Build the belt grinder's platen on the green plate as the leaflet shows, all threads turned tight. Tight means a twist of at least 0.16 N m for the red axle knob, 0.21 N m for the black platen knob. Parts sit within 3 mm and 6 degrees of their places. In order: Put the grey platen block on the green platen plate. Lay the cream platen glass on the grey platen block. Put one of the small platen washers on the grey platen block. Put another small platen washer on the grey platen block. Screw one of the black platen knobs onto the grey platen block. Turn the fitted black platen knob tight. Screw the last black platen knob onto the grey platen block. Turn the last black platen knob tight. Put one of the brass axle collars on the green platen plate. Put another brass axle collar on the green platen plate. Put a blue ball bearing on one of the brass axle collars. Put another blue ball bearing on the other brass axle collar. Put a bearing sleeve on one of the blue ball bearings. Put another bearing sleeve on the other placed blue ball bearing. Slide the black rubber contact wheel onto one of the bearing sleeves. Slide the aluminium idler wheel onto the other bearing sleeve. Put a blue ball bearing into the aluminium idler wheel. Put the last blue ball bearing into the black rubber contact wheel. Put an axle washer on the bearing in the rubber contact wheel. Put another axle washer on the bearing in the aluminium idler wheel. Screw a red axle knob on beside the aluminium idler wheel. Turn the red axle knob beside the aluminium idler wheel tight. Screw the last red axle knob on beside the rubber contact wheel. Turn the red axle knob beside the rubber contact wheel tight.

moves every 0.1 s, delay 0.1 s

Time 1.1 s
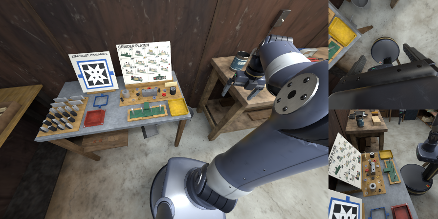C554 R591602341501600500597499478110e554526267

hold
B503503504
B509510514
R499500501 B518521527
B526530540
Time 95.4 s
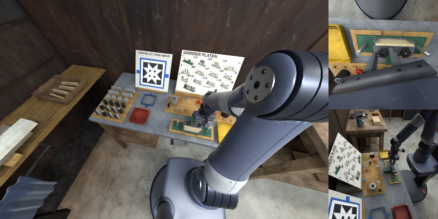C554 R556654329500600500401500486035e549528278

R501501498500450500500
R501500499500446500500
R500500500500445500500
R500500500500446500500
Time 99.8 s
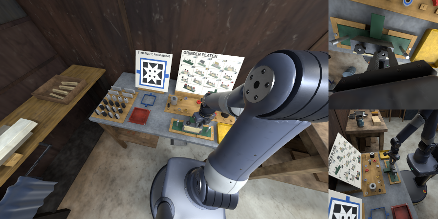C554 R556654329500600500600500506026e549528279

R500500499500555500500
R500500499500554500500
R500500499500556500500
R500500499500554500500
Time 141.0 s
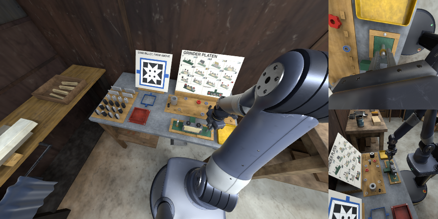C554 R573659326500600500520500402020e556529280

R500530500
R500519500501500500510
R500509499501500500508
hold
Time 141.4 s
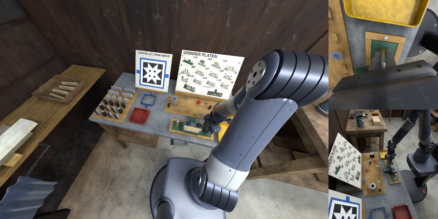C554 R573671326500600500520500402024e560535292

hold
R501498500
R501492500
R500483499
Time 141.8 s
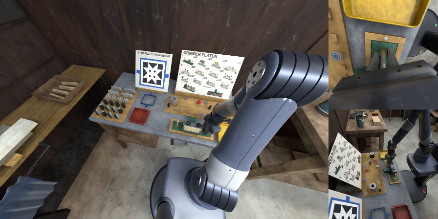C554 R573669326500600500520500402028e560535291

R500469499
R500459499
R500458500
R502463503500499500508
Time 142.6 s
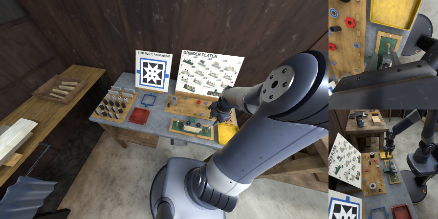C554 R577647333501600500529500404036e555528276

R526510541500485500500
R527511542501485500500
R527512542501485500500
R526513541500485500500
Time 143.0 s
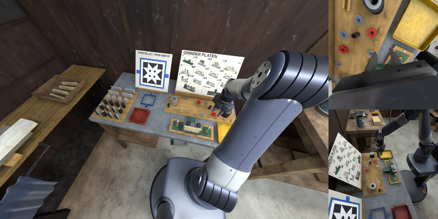C554 R589651351500600500550500413036e562535291

R526513541500484500500
R526512539501485500500
R521510532501488499500
R514507522501492499500
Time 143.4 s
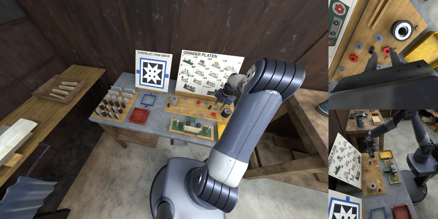C554 R600657368500600500568500427036e570547305

R507503512501495500500
R503500504
hold
hold
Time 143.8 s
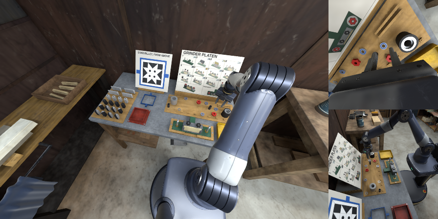C554 R603659373500600500573500431036e573552310

R500500499
hold
hold
R500499499
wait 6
R499506498
R499514498
R499524498
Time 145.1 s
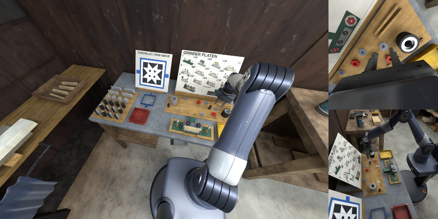C554 R603662373500600500573500431036e573553311

R499530499
R500525499
R500514499
R500506499
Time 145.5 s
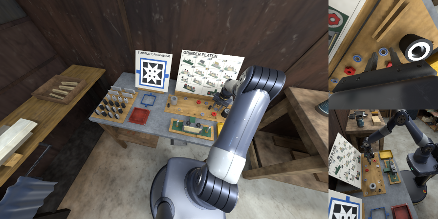C554 R603672373500600500573500431036e575558314

R500502499
R500500499
hold
R500499499500500500486
hold
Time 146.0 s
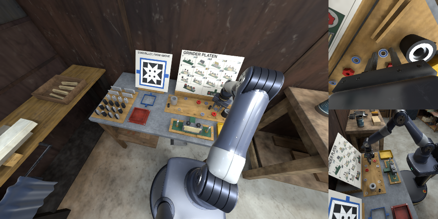C554 R603673373500600500573500431036e575559315

hold
hold
R500498499
R500492499500500500494
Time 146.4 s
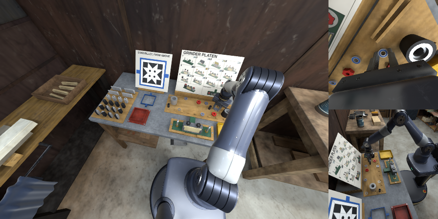C554 R603673373500600500573500431027e575559315

R500484499
R499477498
R497474494
R491478485
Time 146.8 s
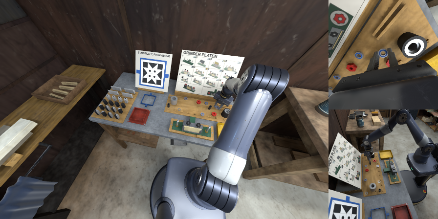C554 R602666372500600500573500431026e574555313

R485482475
R479483467
R476482461
R475482459
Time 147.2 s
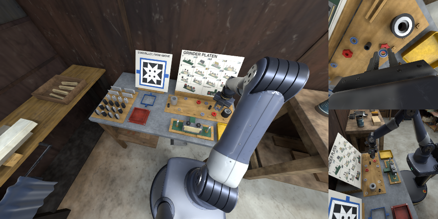C554 R595657361500600501573500431026e569545304

R474482459
R475482460
R475481459
R475482459
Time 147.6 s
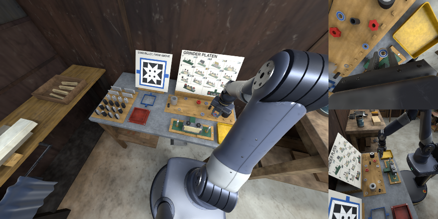C554 R582649341500600501573500431026e559531284

R475483460
R480486468
R487490478
R493495488
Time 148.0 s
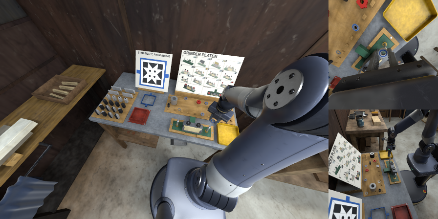C554 R574643328500600501573500431026e553526271

R497498494
hold
R500499500
hold
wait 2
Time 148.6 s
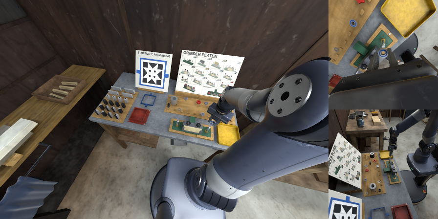C554 R573642326500600500573500431026e551526268

hold
hold
R501500500
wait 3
R500507500
R500514500
R500520499
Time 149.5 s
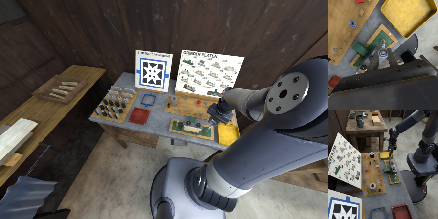C554 R573645326500600500573500431026e552526270

R500521499
R500516500
R500510500
R501505499
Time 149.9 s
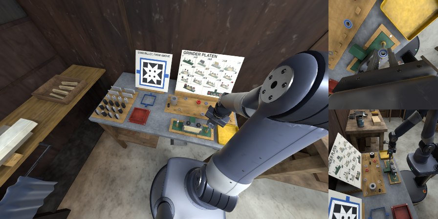C554 R573652326500600500573500431026e554528275

hold
hold
hold
R500508500
R500518500
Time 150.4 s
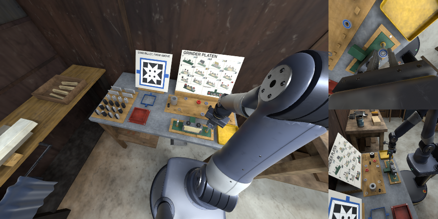C554 R573653326500600500573500431026e555528276

R500527500
R500531500
R500526500
R501517500500500499510
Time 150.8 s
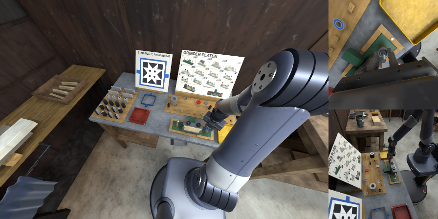C554 R573666326500600500573500431026e559533289

R501508500500500499508
hold
hold
R500498499
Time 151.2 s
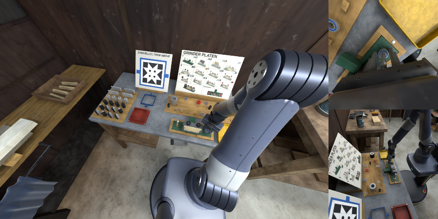C554 R573669326501600500573499431034e560534291

R500491499
R500482499
R500467499
R500457500
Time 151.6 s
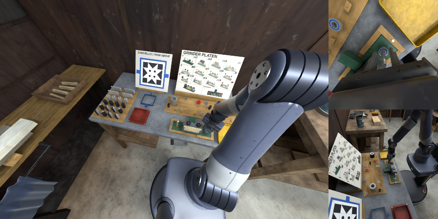C554 R573663326501600500573499431034e557531283

R500458503500498501500
R500468508500496501500
R500484519500491500500
R500500531500486500500
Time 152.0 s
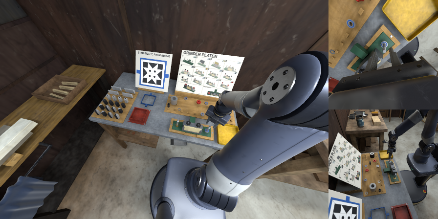C554 R573647329500600501576500435034e553527275

R501509538500484500500
R501513541500482500500
R501519542500481500500
R501524540500482500500
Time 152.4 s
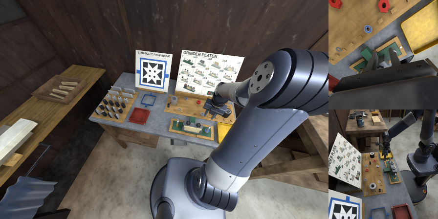C554 R573650344500600500588500453034e556532286

R501522534501485500500
R500517525501489500500
R500509514501494500500
R500503505501497500500
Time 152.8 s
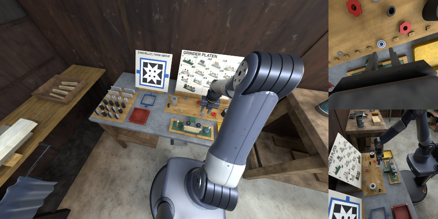C554 R573660359500600500597499476034e558541302

R500500501
hold
hold
hold
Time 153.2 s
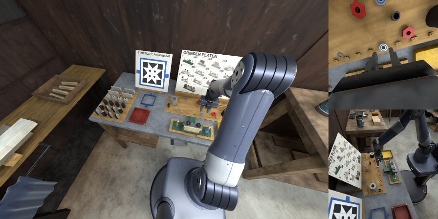C554 R573661360500600500597500477034e558541303

hold
R501511499
R501522499
R501523500
R500518500
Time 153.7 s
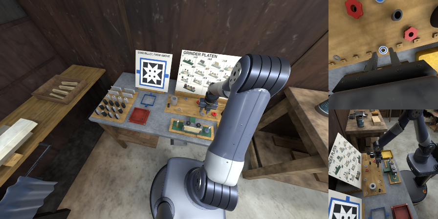C554 R573667360500600500597500477034e559544305

R500510499
R500503499
hold
R500500499500500500487
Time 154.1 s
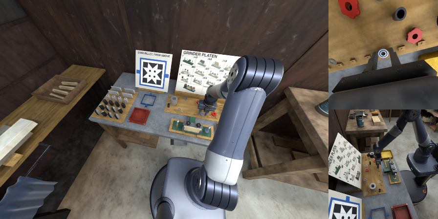C554 R573671360500600500597500477034e560546308

hold
hold
hold
R500498499
R500492499500500500494
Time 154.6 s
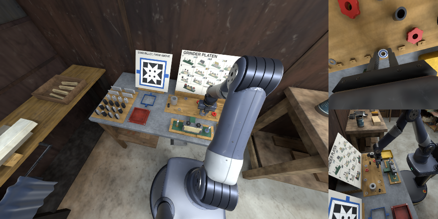C554 R573671360500600500597500477027e560546308

R499484498
R491477495
R481474491
R470475485
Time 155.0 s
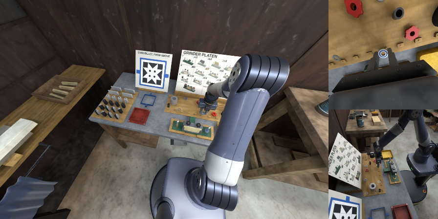C554 R570663359501600501597500477027e556541302

R463478481
R459480480
R457480479
R456481479
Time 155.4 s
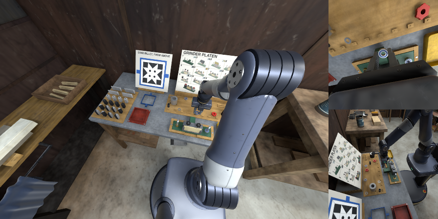C554 R554654351501600501597499477027e547533291

R456481479
R456482479
R457483479
R465486482
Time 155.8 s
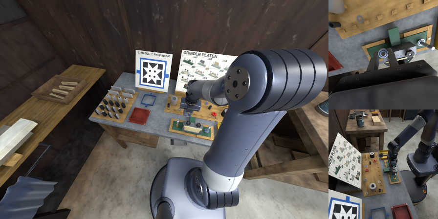C554 R534646342501600501597499477027e541529279

R476490487
R486494493
R494497497
hold
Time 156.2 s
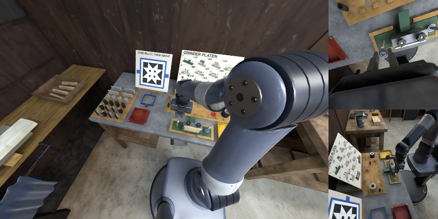C554 R524642338501600501597500477027e539527276

hold
hold
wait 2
R501507500
R501514500
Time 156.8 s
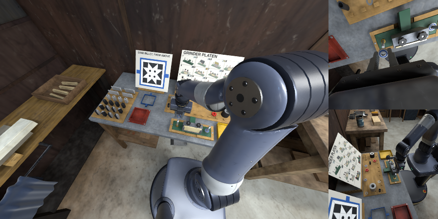C554 R524642338500600501597500477027e539528277

R500519500
R500521500
R501517500
R501510500
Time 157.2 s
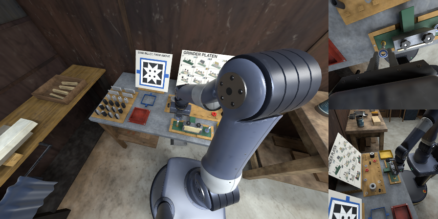C554 R524650338500600500597500477027e538530281

hold
R500500499
hold
hold
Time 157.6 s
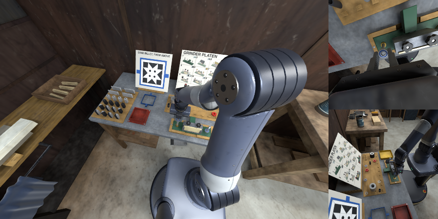C554 R524653338500600500597500477027e537530283

R501508500
R501518500
R501527500
R501532500
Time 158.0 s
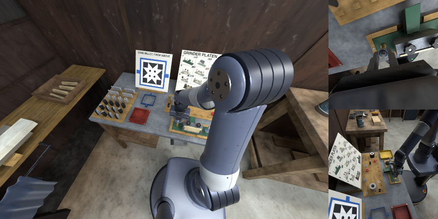C554 R524658338500600500597500477027e536532287

R500526500
R500517500500500500510
R501508500500500500508
R501502499
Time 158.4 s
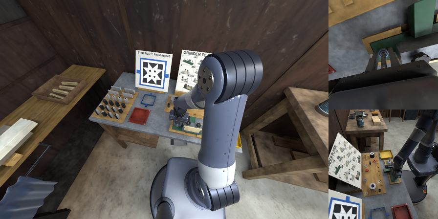C554 R524669338500600500597500477036e534537296

hold
R500498499
R501492499
R501483499
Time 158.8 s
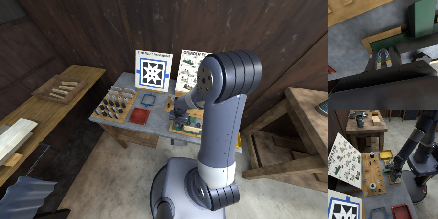C554 R524667338501600500597500477035e534536295

R501470499
R500460500
R500460501
R499467505500500500492
